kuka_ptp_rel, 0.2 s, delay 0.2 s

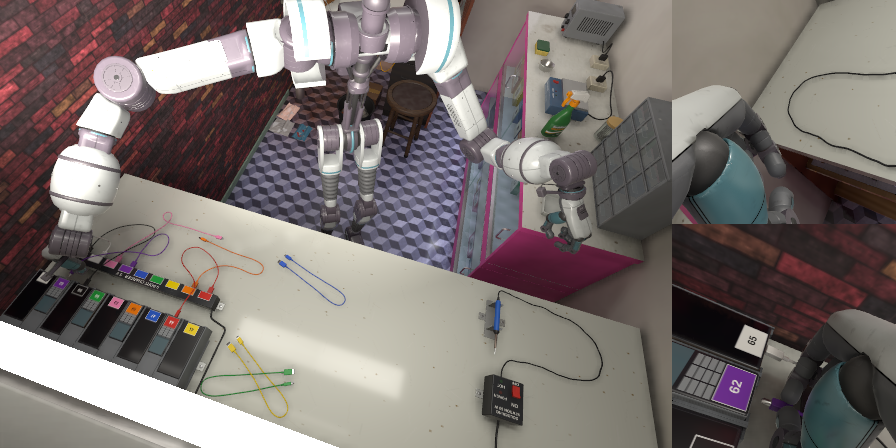R joints 76 86 -103 62 65 -67 121, 357 -1018 59, 9 -6 -99, -61 -79 0, 0, tips 24 46 132, 27 71 135, 9 56 78. L joints 24 31 10 113 21 -97 18, 621 482 203, 0 1 -100, -94 -34 -1, 2, tips 24 -42 133, 27 -75 135, 9 -54 93. Torso joints 567. Base. Camera 931 -333 1102, -48 15 -86, 22 98 5

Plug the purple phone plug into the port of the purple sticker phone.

R: PTP_REL {A1 -0.01, A2 -0.13, A3 0.03, A4 -0.23, A5 0.06, A6 0.00, A7 -0.12}
R: GRIP(0.2)
L: GRIP(2.6)
